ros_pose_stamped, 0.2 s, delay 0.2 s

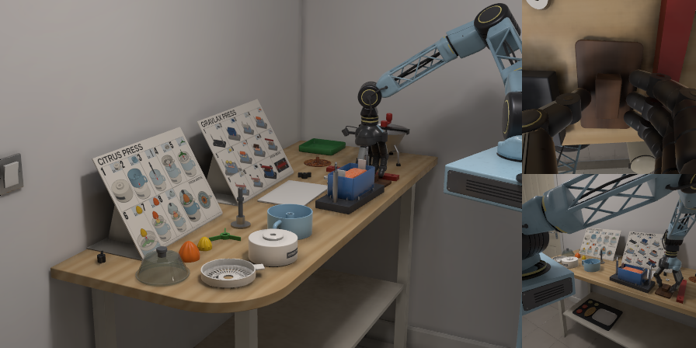R 718 -180 39, 0 -3 -100, 20 -98 3, 45, tips 0 -35 176, 30 33 178, 0 33 178, -30 33 178. Base. Camera -857 1964 813, 67 -68 -28, -71 -70 0
pose: {position: {x: 0.7184, y: -0.1800, z: 0.0392}, orientation: {x: 0.995, y: 0.099, z: -0.003, w: 0.014}}
gripper: {position: 0.0450}
thumb: {thumb_x: 0.0000, thumb_y: -0.0353, thumb_z: 0.1756}
index: {index_x: 0.0303, index_y: 0.0330, index_z: 0.1779}
middle: {middle_x: 0.0000, middle_y: 0.0330, middle_z: 0.1779}
ring: {ring_x: -0.0303, ring_y: 0.0328, ring_z: 0.1781}
base: {forward: 0.0000, left: 0.0000, turn_left: 0.000}

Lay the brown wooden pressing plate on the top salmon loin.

pose: {position: {x: 0.7187, y: -0.1799, z: 0.0349}, orientation: {x: 0.995, y: 0.099, z: -0.002, w: 0.015}}
gripper: {position: 0.0438}
thumb: {thumb_x: 0.0000, thumb_y: -0.0338, thumb_z: 0.1756}
index: {index_x: 0.0303, index_y: 0.0316, index_z: 0.1778}
middle: {middle_x: 0.0000, middle_y: 0.0311, middle_z: 0.1779}
ring: {ring_x: -0.0303, ring_y: 0.0309, ring_z: 0.1781}
